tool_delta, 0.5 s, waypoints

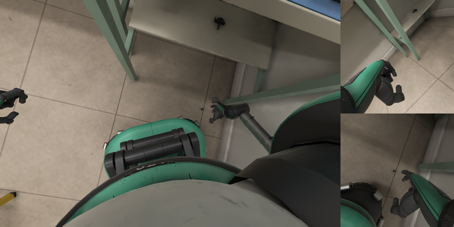R 330 721 -12, -29 77 -57, 42 64 65, 86, tips 17 28 107, 26 136 105, 4 120 123, -9 40 66, -21 39 60. L -402 462 27, 0 100 0, -45 0 -89, 16, tips 17 -25 106, 17 -69 108, 7 -44 74, -10 -40 66, -21 -39 59. Base. Head -15 59. Camera 942, 13 99 2, 99 -13 0

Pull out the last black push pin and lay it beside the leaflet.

R502551546499498499502t499501500i500504496m500500500r500500500l500500500 L500500500500502500499t500500500i500500500m500500499r500499499l500500500 B500500500
